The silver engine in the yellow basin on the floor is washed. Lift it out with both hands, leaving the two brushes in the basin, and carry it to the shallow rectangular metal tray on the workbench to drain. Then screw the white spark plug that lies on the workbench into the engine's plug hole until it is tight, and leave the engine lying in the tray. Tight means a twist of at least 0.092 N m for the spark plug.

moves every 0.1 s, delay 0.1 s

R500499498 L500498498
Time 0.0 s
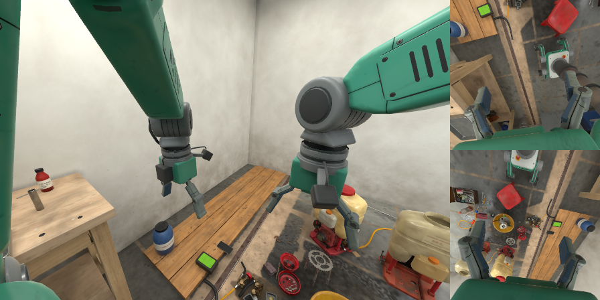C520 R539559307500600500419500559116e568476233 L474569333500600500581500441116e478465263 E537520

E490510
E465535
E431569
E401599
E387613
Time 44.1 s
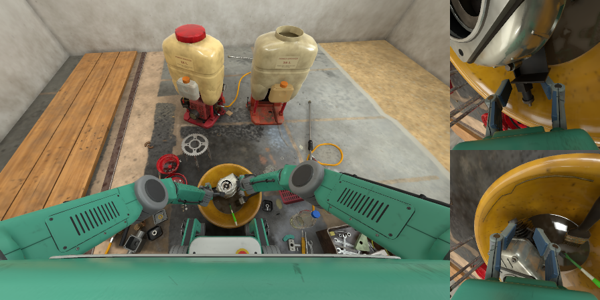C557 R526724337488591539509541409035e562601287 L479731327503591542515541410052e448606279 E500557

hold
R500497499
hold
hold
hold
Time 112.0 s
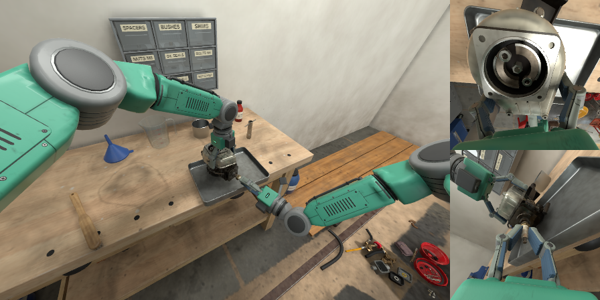C540 R520620346429500570523595522012e616558303 L500611366500600500570500571102e448521310 E500540

R501501500460501540500
R501500500459500541500
R501500500459500541500e512515488
R501500500460501540500
R501500500460501540500
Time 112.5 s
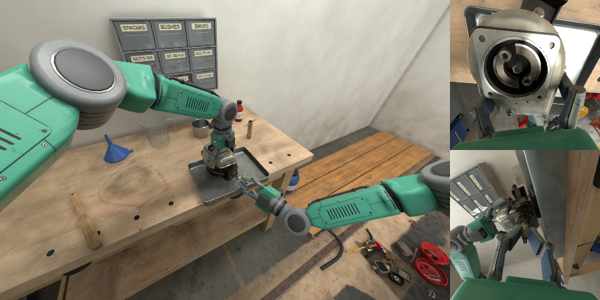C540 R519620346429501570455577454011e622565298 L500611366500600500570500571102e448521310 E500540

R501500500459500541500
R501500500459500541500e508515488
R501500500460501540500
R502500500460501540500
R502500500460501541500
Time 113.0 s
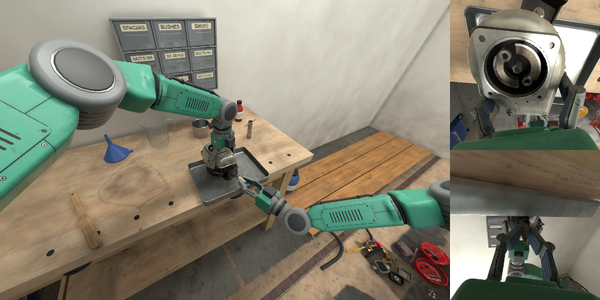C540 R519620346429501570430483430011e626572292 L500611366500600500570500571102e448521310 E500540

R502500500459501541500e506513488
R502500500459501541500
R502500500460501540500
R502500500460501540500e504514488
R502500500460501541500
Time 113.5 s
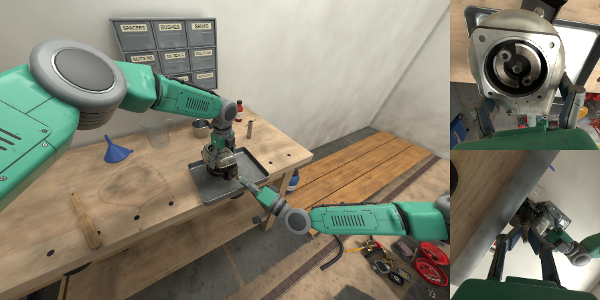C540 R519620346429501570475406476011e629579286 L500611366500600500570500571102e448522310 E500540

R502500500460501541500
R502500500460501540500
R502500500459501541500e502514487
R502501500459501541500
R502501500460501540500
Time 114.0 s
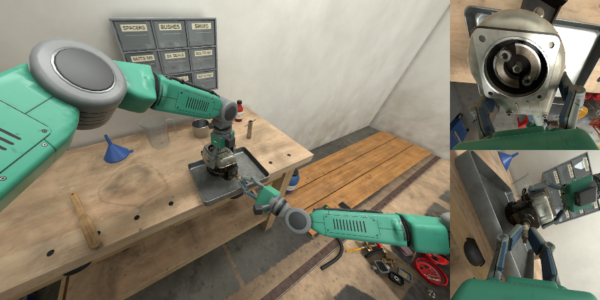C540 R519620346429501570545424547011e630586280 L500611366500600500570500571102e448521310 E500540

R502501500460501540500
R502501500460501541500
R502501500460501541500e498517485
R501501500460501541500
R501501500459501541500
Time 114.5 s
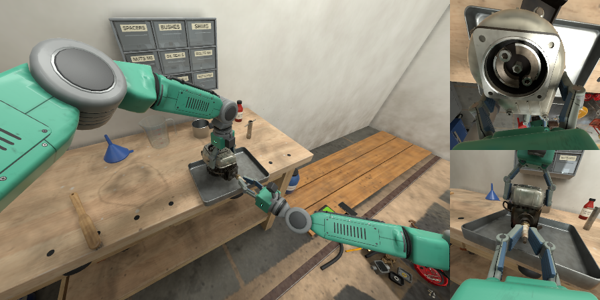C540 R519620346429500570568528568011e630595272 L500611366500600500570500571102e448521310 E500540

R501501500465500534500
R501501499481500519500
hold
hold
R501500500500500500510
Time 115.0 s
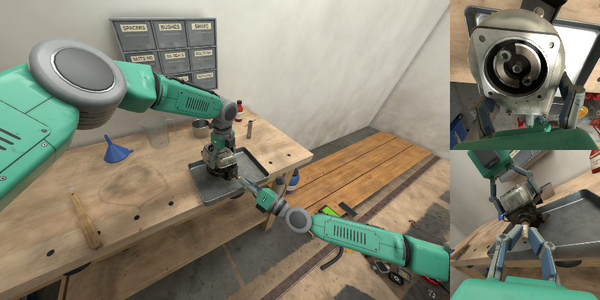C540 R519620346429500570552567553011e630598269 L500611366500600500570500571102e448521310 E500540

hold
hold
R501500499
R501500499501500499500
R501500499513500487500
R500499500529500471500
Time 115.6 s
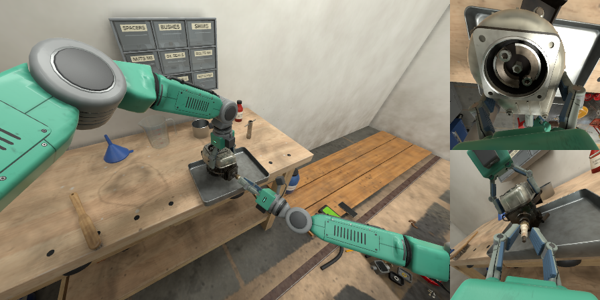C540 R519620346429501570553566553021e630598269 L500611366500600500570500571102e448521310 E500540

R500499500539500462500e501488512
R501499500541500460500
R502500499540500460500
R501500500540500460500
R501500500540500459500
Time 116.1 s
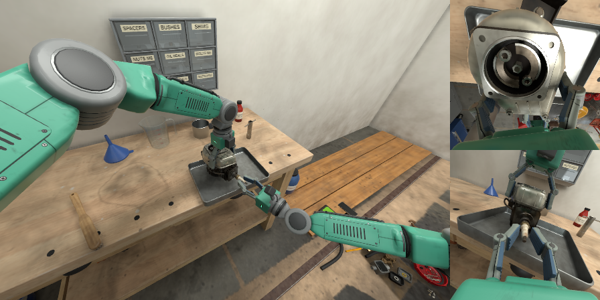C540 R519620346429500570569482570021e630591275 L500611366500600500570500571102e448521310 E500540

R501499500540500459500e499490510
R501499499540500460500
R500500499540499460500
R500499500541500459500
R501500499541500459500e498489510
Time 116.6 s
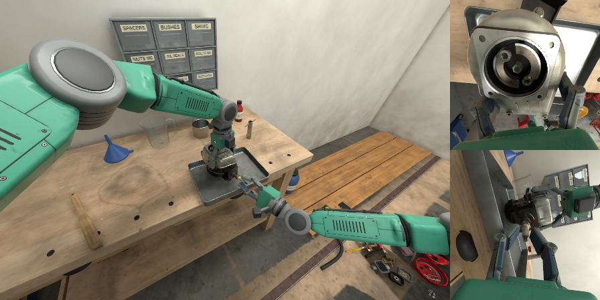C540 R519620346429500570516403517021e630583282 L500611366500600500570500571102e448521310 E500540

R501500499540500460500
R501499499540500460500
R500499500540500460500
R500500499540499460500e496489510
R501500500540500459500
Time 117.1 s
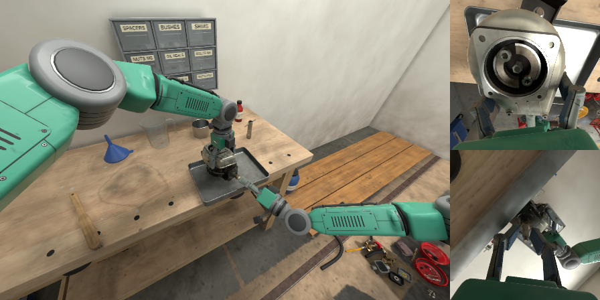C540 R519620346429500570449431448021e628577288 L500611366500600500570500571102e448521310 E500540

R501500499540500459500
R501499499540500460500e495489510
R500499499540500460500
R501499500540500460500
R501499500540500460500e493488510
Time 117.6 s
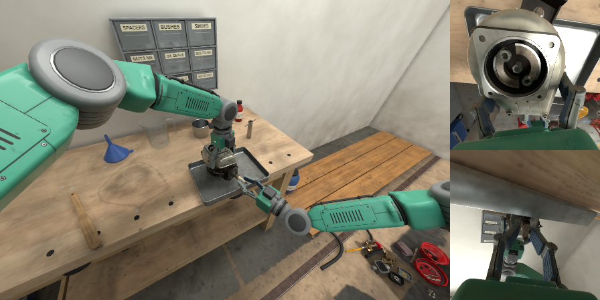C540 R519620346429501570433528432021e625570293 L500611366500600500570500571102e448521310 E500540

R501500499540500460500
R500500499541499459500
R500499500541499459500e490487511
R500499499541500460500
R501500499540500460500
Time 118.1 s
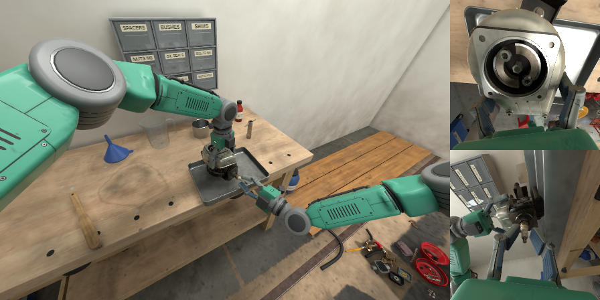C540 R519620346428501570477594476021e622565298 L500611366500600500570500571102e448521310 E500540

R501500499539500461500
R501499500527500473500e492491507
R501499500511500489500
hold
hold
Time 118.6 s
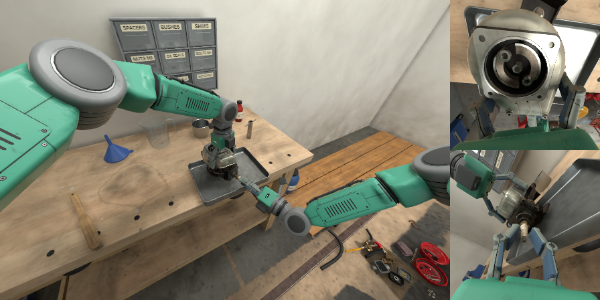C540 R520620346429501570529591528021e618560302 L500611366500600500571500571102e448521310 E500540

R501499499500500500479
hold
hold
hold
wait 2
R501501499499500501500
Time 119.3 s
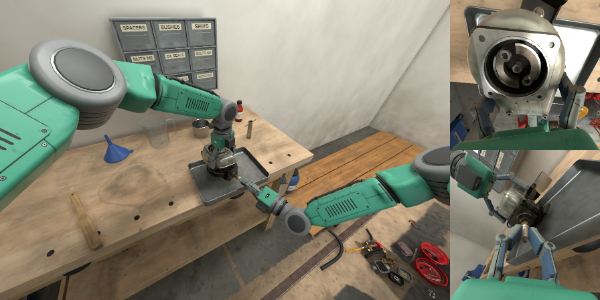C540 R520620346429501570529591529012e618559302 L500611366500600500570500571102e448521310 E500540

R501501499487501514500
R501501499471501529500
R501501500462500538500e511513490
R501500500459500540500
R501500499459501540500e511516488
